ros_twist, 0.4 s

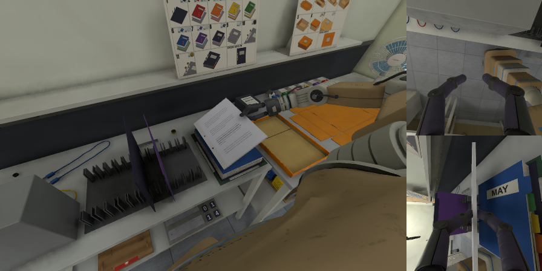R 400 -506 184, 61 63 -47, -14 -50 -85, 0, tips 0 -8 145, 0 9 146. L 319 408 349, 0 0 -100, 0 -100 0, 30, tips 0 24 146, 0 -23 147. Base. Head -37 46. Camera 82 -50 606, 56 -41 -72, -60 -80 0

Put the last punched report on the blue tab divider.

right_twist: {linear: {x: -0.009, y: -0.038, z: -0.077}, angular: {x: 0.07, y: 0.03, z: -0.01}}
right_gripper: {position: 0.000}
right_thumb: {thumb_x: 0.000, thumb_y: -0.004, thumb_z: 0.003}
right_index: {index_x: 0.000, index_y: 0.000, index_z: 0.000}
left_twist: {linear: {x: 0.000, y: 0.000, z: 0.000}, angular: {x: 0.00, y: 0.00, z: 0.00}}
left_gripper: {position: 0.030}
left_thumb: {thumb_x: 0.000, thumb_y: 0.000, thumb_z: 0.000}
left_index: {index_x: 0.000, index_y: 0.000, index_z: 0.000}
cmd_vel: {linear: {x: 0.000, y: 0.000}, angular: {z: 0.000}}
head: {pan: 0.00, tilt: 0.00}
